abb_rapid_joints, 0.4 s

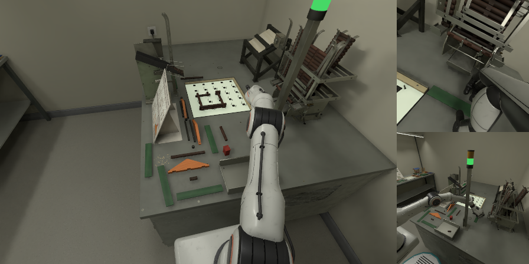R joints 25 71 47 -57 52 82, 793 -438 828, 19 1 -98, 0 -100 -1, 30, tips 23 30 158, 23 100 156, 9 62 105, -14 57 94, -30 55 85. Torso joints 575. Base. Head -12 47. Camera 21 138 1642, 67 -14 -73, -21 -98 0
MoveAbsJ [24.8,71.5,46.5,-56.7,52.0,82.4], vmax, fine, tool0;
g_MoveTo 29.5;
Set_thumb [22.6,30.1,158.2];
Set_index [23.4,99.9,156.3];
Set_middle [8.7,61.9,105.3];
Set_ring [-13.8,56.9,94.0];
Set_little [-30.1,55.3,84.8];
Set_torso [575.3];
Set_base [0.0,0.0,0.0];
Set_head [-11.9,47.0];

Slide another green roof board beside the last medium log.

MoveAbsJ [24.8,73.0,45.7,-57.1,51.3,83.6], vmax, fine, tool0;
g_MoveTo 25.9;
Set_thumb [22.6,32.9,156.5];
Set_index [23.3,98.1,156.3];
Set_middle [8.3,61.2,105.1];
Set_ring [-13.9,56.9,94.1];
Set_little [-29.8,55.3,84.8];
Set_base [-0.1,0.0,0.0];
Set_head [-11.8,46.9];
